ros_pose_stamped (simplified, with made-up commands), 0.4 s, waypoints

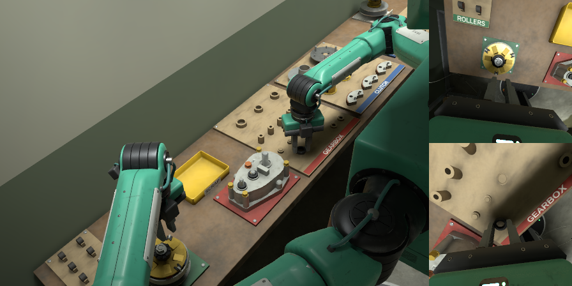R 424 -154 30, 0 0 -100, -66 -75 0, 28. L 439 359 175, 0 0 -100, -1 -100 0, 19. Base. Camera -32 628 880, 54 -51 -67, -75 -66 -10
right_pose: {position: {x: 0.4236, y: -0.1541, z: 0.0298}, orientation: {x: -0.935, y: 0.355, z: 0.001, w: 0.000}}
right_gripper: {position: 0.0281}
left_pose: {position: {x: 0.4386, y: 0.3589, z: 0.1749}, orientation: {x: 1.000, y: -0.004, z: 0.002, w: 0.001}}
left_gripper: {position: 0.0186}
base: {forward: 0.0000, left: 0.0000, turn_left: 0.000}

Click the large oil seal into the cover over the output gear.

right_pose: {position: {x: 0.4364, y: -0.0903, z: 0.1149}, orientation: {x: -0.932, y: 0.364, z: 0.001, w: -0.004}}
right_gripper: {position: 0.0160}
left_pose: {position: {x: 0.4384, y: 0.3589, z: 0.1750}, orientation: {x: 1.000, y: -0.004, z: 0.002, w: 0.001}}
base: {forward: 0.0001, left: 0.0001, turn_left: 0.000}
